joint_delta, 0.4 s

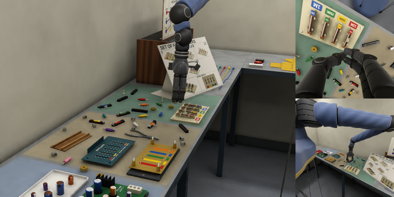R joints 80 81 -112 122 -59 -18 46, 484 -507 947, 6 5 -100, 18 98 6, 0, tips 0 -7 176, 15 6 177, -15 7 178. Torso joints 926. Base. Camera 902 998 1465, -18 -93 -32, -98 18 2

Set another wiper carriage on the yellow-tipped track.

R474559497517531513194501t500506497i500497499m500494497 B500500500
